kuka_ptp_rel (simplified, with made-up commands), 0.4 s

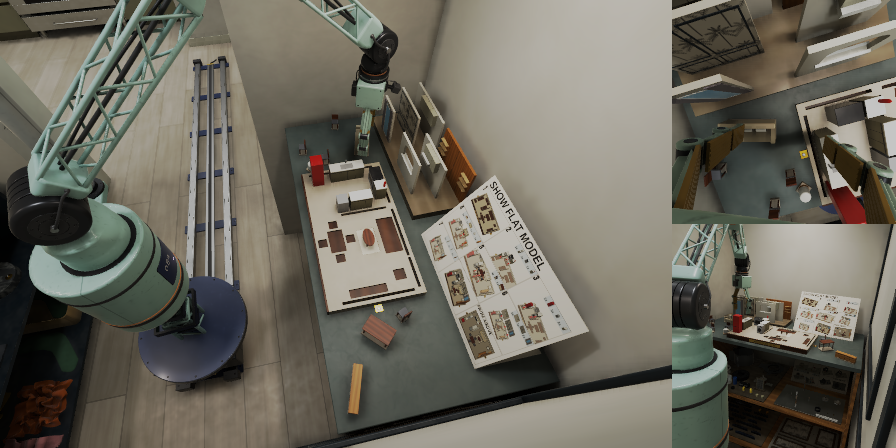R joints -15 48 85 0 49 43, 881 227 119, -3 -1 -100, -47 -88 2, 146. Torso joints 176. Base. Camera 540 -605 949, 14 52 -84, 96 -28 -1

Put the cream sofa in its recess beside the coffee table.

PTP_REL {A1 -3.46, A2 3.45, A3 -5.04, A4 -0.63, A5 0.86, A6 -2.20}
